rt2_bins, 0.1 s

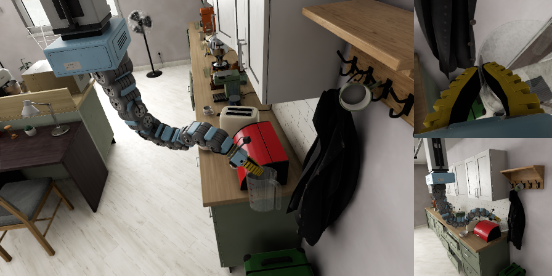R -219 -556 1260, -42 -72 -55, -89 20 42, 1. Base. Camera -941 -366 2041, 79 1 -62, -7 -99 -11

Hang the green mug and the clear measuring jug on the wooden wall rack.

0 128 128 128 128 128 128 255 106 128 128
